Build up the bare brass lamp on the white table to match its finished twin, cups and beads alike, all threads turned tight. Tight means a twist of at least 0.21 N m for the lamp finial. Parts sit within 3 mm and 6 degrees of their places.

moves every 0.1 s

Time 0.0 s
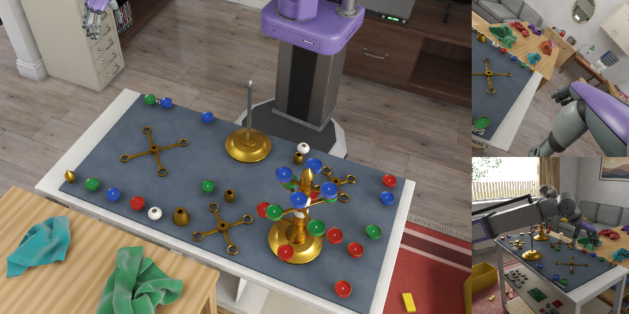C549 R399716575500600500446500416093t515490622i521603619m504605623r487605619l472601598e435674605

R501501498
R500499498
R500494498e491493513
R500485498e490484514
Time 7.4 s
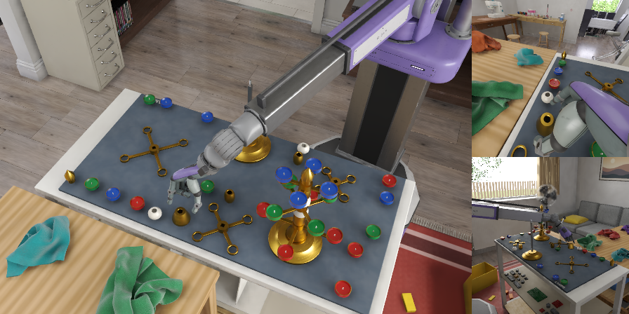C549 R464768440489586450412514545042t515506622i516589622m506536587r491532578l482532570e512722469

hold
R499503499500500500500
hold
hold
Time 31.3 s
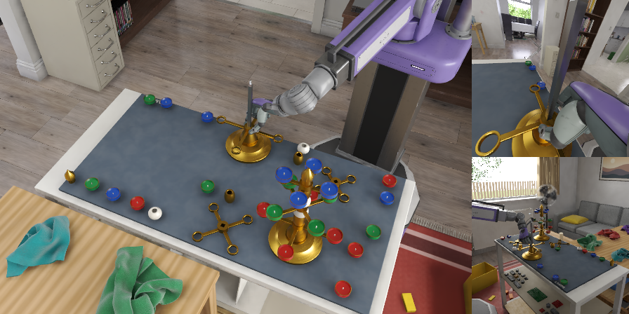C549 R512762512457588482461500592008t516525622i515565623m507532570r492528564l483531556e562717510

R499501500499499499500
hold
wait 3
Rt500511497i501489498r500500499
R500501499500499500500t501500500i501500500r500500501
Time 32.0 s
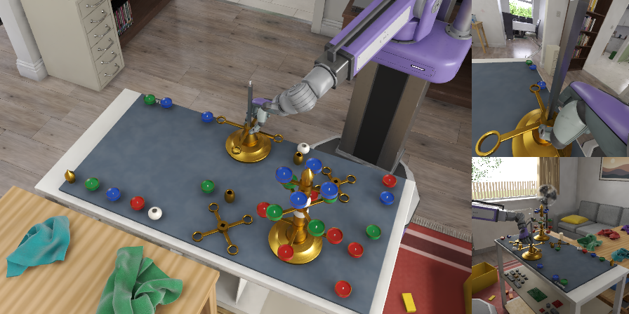C549 R512762512458588481460501592009t516525622i515566623m507532570r492528564l483531556e562716511

Rt500499500i500501500r499500500
Rr500500499
Rt500499500i500501500r500500499
R499500499
R502492500501502500500t500495500i500505500m500500501r500500501l500500501
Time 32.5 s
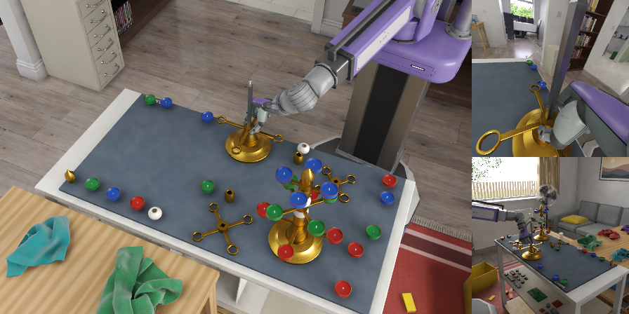C549 R512761511458588480459501591013t516523622i516568623m507532570r492528565l483531556e562716511

R505480501501504500500t499493500i499511500m500500506r499501506l499500505
R510463501501506500500t499491500i499513500m500502511l500499507
R513449502501508500500t500490500i500512500m500502507r499502509l500501507
R517438501502510500500t500493500m500501504l500501504
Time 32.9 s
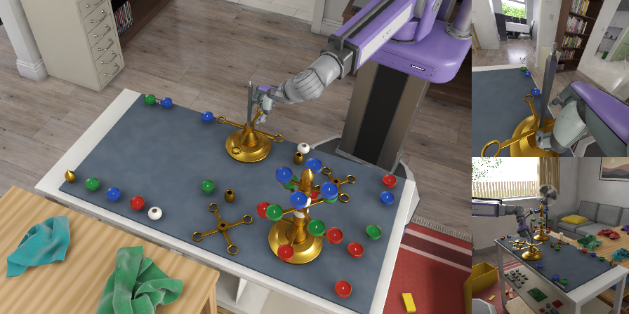C549 R515749512456589484465500594029t515513622i515581623m507533579r491529572l483530563e564706509

R519432499502510499500m500501503r500502504l500501503
R521430495502508498500m499502507r500501503l500501506
R522430491501505498500l500501506
R523433483501501497500r500500502l500501502
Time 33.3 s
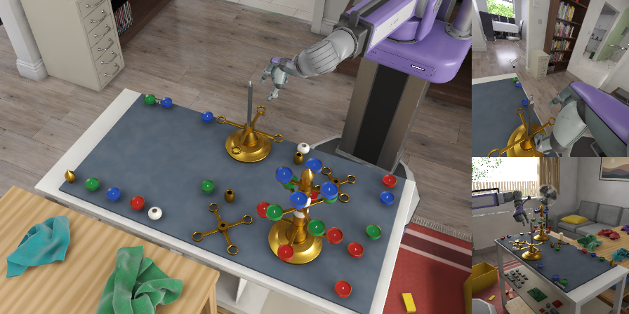C549 R525719511457590490476499597035t515510622i515585623m506535586r491531578l482532569e569685505

R523437474501496496500m500501502l500501502
R522447458501491494500
R520461445501486493500
R517479433501481493500
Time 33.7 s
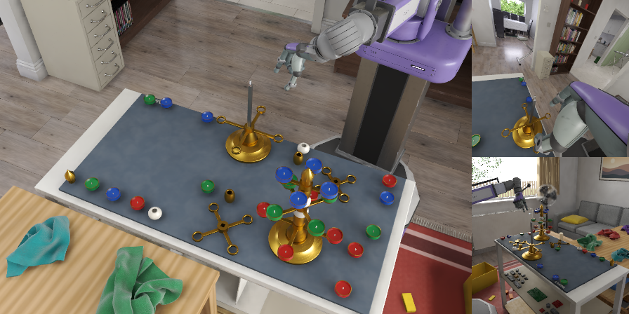C549 R534701495465593487464500593036t515509622i515585623m506536587r491531579l482532570e574666495

R515491427502477494500l500500501
R515500424503474494500
R517503424503471495500
R521504426503469496500
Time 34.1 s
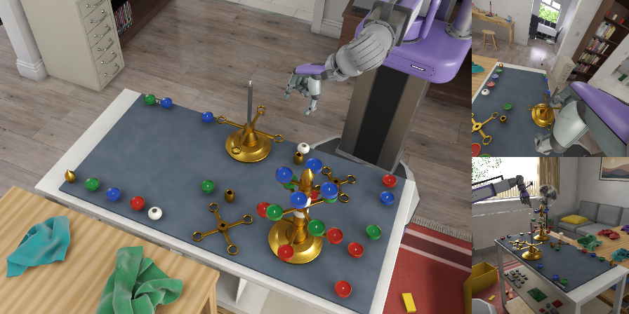C549 R541700468477595481436499576036t515509622i515585623m506536587r491531579l482532570e580663478

R525504427504467497500
R528504428504467498500
R530504428504467498500
R533505429503469499500
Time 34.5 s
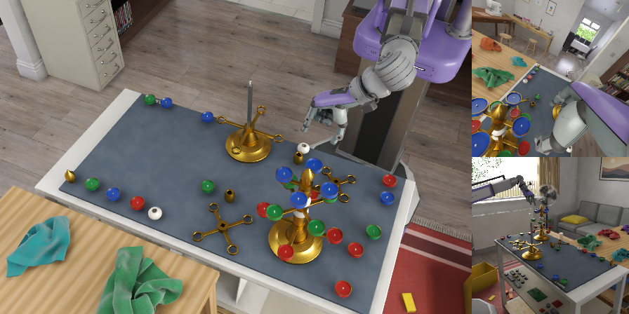C549 R551700445486597480413498549036t515509622i515585623m506536587r491531579l482532570e589662463

R535506431502472499500
R537510433502475499500
R537515433502477499500
R534525435502480499500
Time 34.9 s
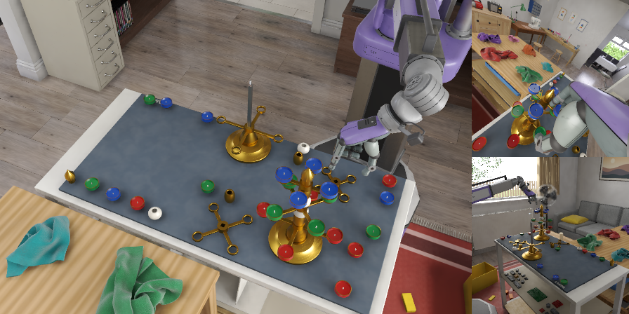C549 R567704418494598481401497515036t515509622i515585623m506536587r491531579l482532570e599664448

R528536438501483499500
R519550445501487499500
R512559451500490499500
R505567459500494498500
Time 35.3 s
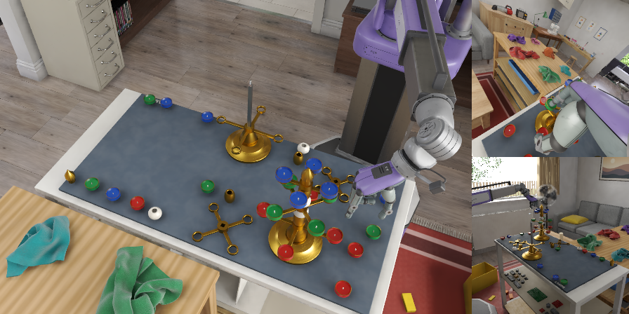C549 R575722398498598482400498499036t515509622i515585623m506536587r491531579l482532570e605677433

R500571466500496498500
R496575472
R493576478500498499500
R491576482
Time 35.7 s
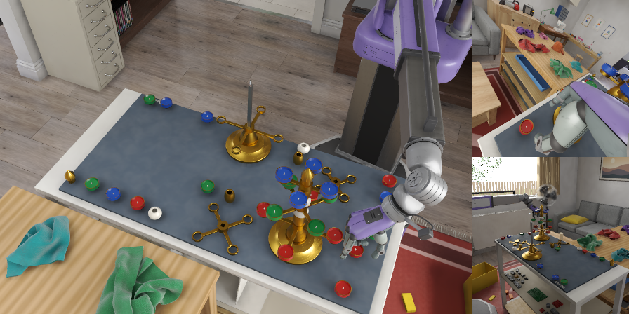C549 R574749389500599483400499496036t515509622i515585623m506536587r491531579l482532570e604699423

R490572487
R490562490
R492548494
R494529497
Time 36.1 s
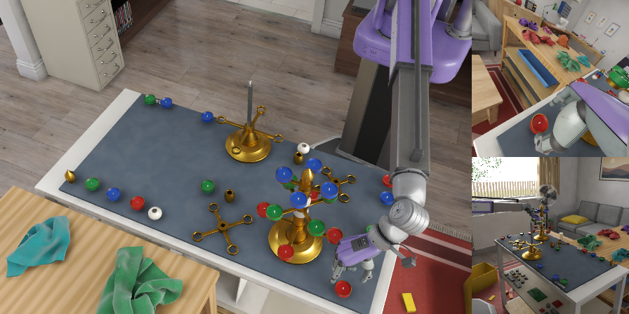C549 R571768385500598483400500496036t515509622i515585623m506536587r491531579l482532570e601719419

R497515499
R498506499
R498504499
R498504499
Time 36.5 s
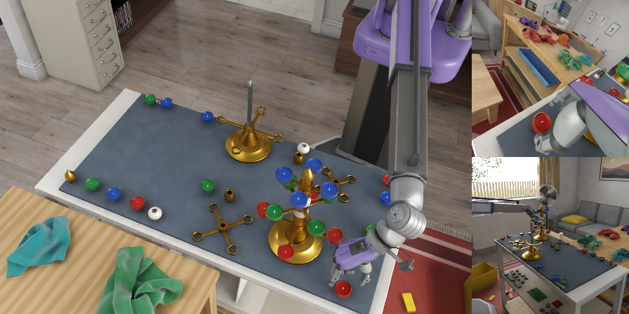C549 R571772385500598483400500496036t515509622i515585623m506536587r491531579l482532570e601723419

R498504500
hold
hold
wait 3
R499509500t500503500i500497500
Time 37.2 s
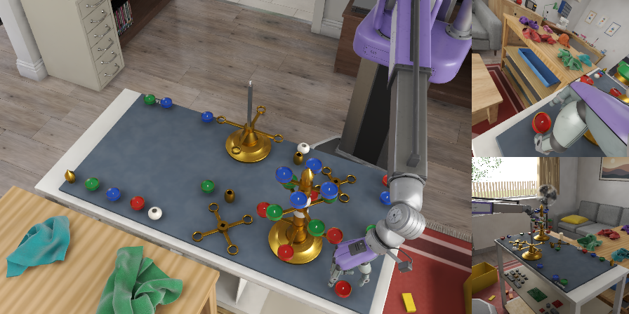C549 R570773385500598483400500496036t515509622i515585623m506536587r491531579l482532570e600723419

R499517500t500507500i500493500
R499522500t500510500i500491500
R499520499t499509500i499493500
R499513499500499499500t499506500i499495500
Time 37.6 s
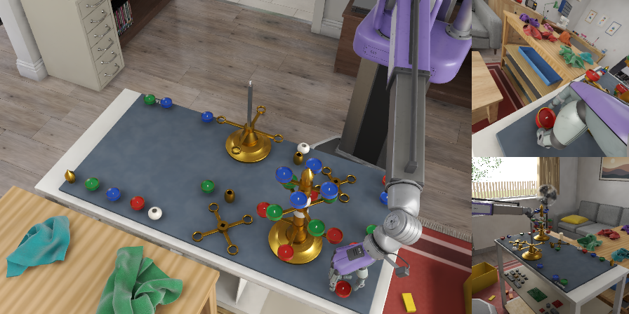C549 R570779385500598483400500496021t515519622i515575623m506536587r491531579l482532570e600729419

R499507500t500505500i500495500
Rt500495500i500497500
Rt501500498i501492499m500499498r500500497l500500499
Rt501507497i502486498m500498496r500499496l501499496
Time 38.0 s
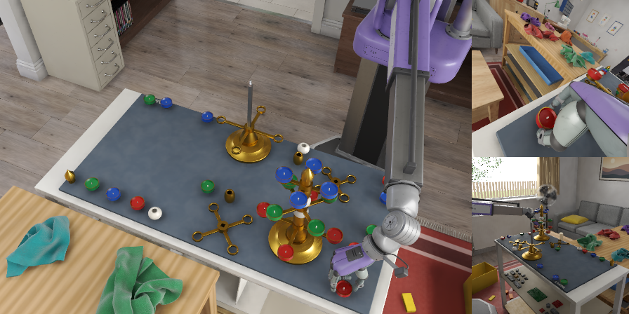C549 R570780385501598483400500495020t515518622i515571623m506536586r491531578l482532569e600729419

Rt501511497i502486497m500498496r500499496
Rt501514498i502486498m500498496r500499496l502499496
Rt501515497m500498496r500499496l502500496
Ri501487498m500498496r500499496l501500496
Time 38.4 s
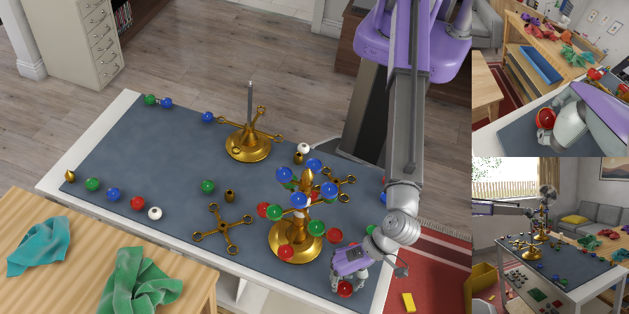C549 R571780385501598483400500495018t515518622i516570623m506533581r492530574l483531564e600730419

Ri501486497m500499496r500499496l501499496
Rm500499496r500499496l500499496
R500496500m501499496r500499496
R503485500m501499496r500499496l500500498
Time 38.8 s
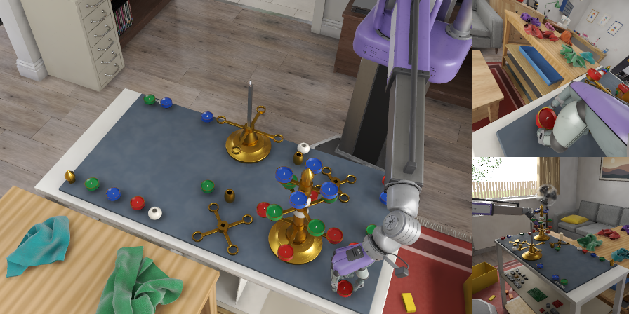C549 R571779385501598483400500495017t515519621i516570623m507532576r492529569l483530559e600729419

R507468500500501500500m500500496r500500496l500501498
R511452502
R515440506500502500500m500500497r500500497
R517432512500504500500
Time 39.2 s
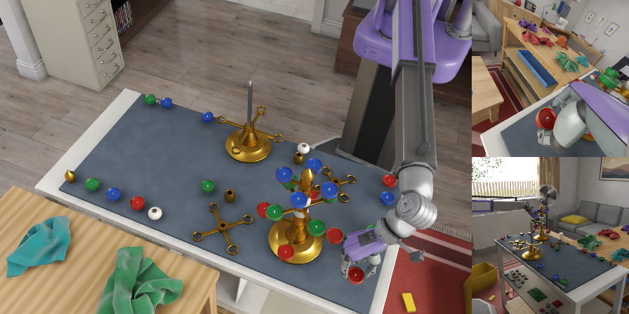C549 R576760387501598482400500497017t515519621i516570623m507532572r492528566l483531557e604715420

R518433521500506500500m500501498r500500497
R517436532501509500500
R515446546501512500500
R512460558500516500500
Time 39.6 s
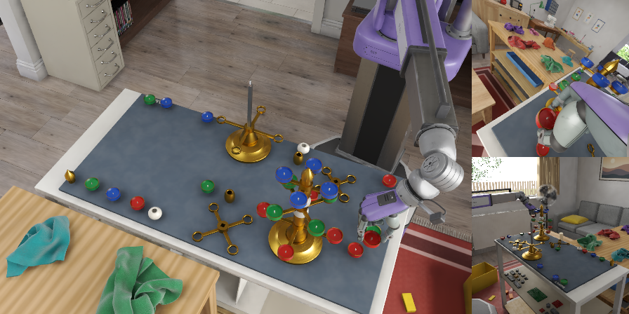C549 R582737400498598483400500509018t515519621i516570623m507533570r492528565l483531556e611694428

R508477568500519500500
R503493574501521500500
R497502576501522499500
R491508577501523499500
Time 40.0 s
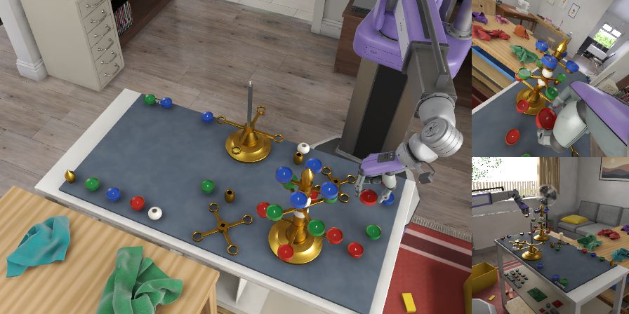C549 R583733423494598483405500532018t515519621i516570623m507533570r492528565l483531556e614688448

R484509576501523500500
R477510574501523500500
R470511571501523500500
R465511568501523499500
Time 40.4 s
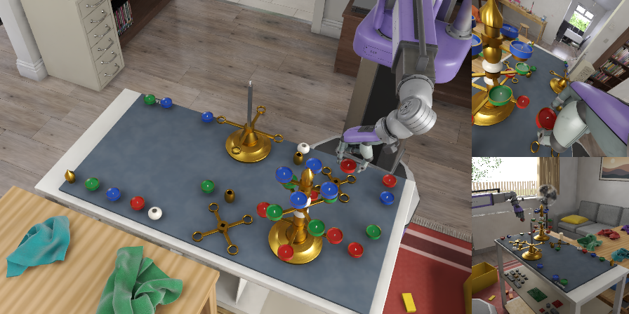C549 R574736454490598485420501560018t515519621i516570623m507533570r492528565l483531556e608691466

R459512565502523500500
R454512563501523500500
R451514561501522500500
R450516559501521500500
